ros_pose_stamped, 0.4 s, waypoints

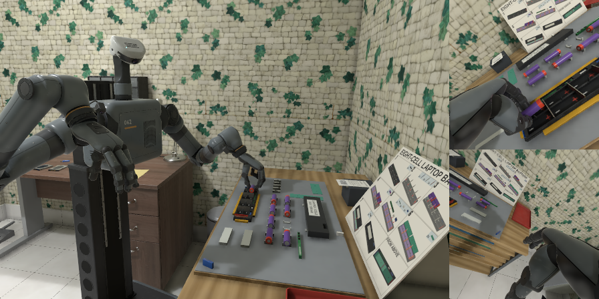R 399 -404 237, 0 -1 -100, 100 -1 0, 96, tips 17 -13 122, 29 106 123, 6 107 125, -18 107 121. L 505 220 46, 2 -7 -100, -97 -25 -1, 13, tips 17 -33 123, 25 -62 124, 6 -62 125, -13 -42 57. Base. Camera 922 -881 461, -43 87 -22, 89 45 2
right_pose: {position: {x: 0.3989, y: -0.4041, z: 0.2374}, orientation: {x: 0.709, y: 0.705, z: -0.002, w: 0.003}}
right_gripper: {position: 0.0960}
right_thumb: {thumb_x: 0.0169, thumb_y: -0.0127, thumb_z: 0.1219}
right_index: {index_x: 0.0291, index_y: 0.1060, index_z: 0.1235}
right_middle: {middle_x: 0.0056, middle_y: 0.1070, middle_z: 0.1246}
right_ring: {ring_x: -0.0180, ring_y: 0.1068, ring_z: 0.1211}
left_pose: {position: {x: 0.5045, y: 0.2204, z: 0.0456}, orientation: {x: 0.791, y: -0.611, z: 0.030, w: 0.020}}
left_gripper: {position: 0.0125}
left_thumb: {thumb_x: 0.0170, thumb_y: -0.0328, thumb_z: 0.1234}
left_index: {index_x: 0.0249, index_y: -0.0620, index_z: 0.1242}
left_middle: {middle_x: 0.0056, middle_y: -0.0616, middle_z: 0.1251}
left_ring: {ring_x: -0.0135, ring_y: -0.0423, ring_z: 0.0571}
base: {forward: 0.0000, left: 0.0000, turn_left: 0.000}

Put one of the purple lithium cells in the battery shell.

right_pose: {position: {x: 0.3991, y: -0.4041, z: 0.2373}, orientation: {x: 0.709, y: 0.705, z: -0.002, w: 0.003}}
right_thumb: {thumb_x: 0.0168, thumb_y: -0.0127, thumb_z: 0.1219}
right_index: {index_x: 0.0291, index_y: 0.1059, index_z: 0.1235}
left_pose: {position: {x: 0.5057, y: 0.2188, z: 0.0387}, orientation: {x: 0.791, y: -0.612, z: -0.006, w: -0.003}}
left_gripper: {position: 0.0000}
left_thumb: {thumb_x: 0.0185, thumb_y: -0.0503, thumb_z: 0.1173}
left_index: {index_x: 0.0239, index_y: -0.0523, index_z: 0.1210}
left_middle: {middle_x: 0.0056, middle_y: -0.0509, middle_z: 0.1207}
left_ring: {ring_x: -0.0133, ring_y: -0.0424, ring_z: 0.0579}
